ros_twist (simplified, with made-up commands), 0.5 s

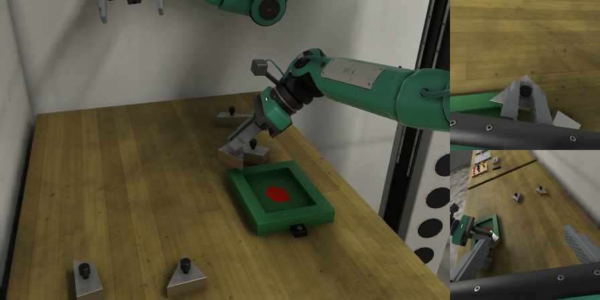R 609 -16 304, -9 87 -48, 99 4 -12, 110. L 401 171 86, 71 -4 -70, -5 -100 1, 15. Camera 482 982 522, -7 -87 -49, -100 7 1

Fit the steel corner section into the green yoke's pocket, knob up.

right_twist: {linear: {x: 0.000, y: 0.000, z: 0.000}, angular: {x: 0.00, y: 0.00, z: 0.00}}
right_gripper: {position: 0.110}
left_twist: {linear: {x: -0.171, y: 0.090, z: -0.012}, angular: {x: -0.01, y: 0.00, z: 0.58}}
left_gripper: {position: 0.000}
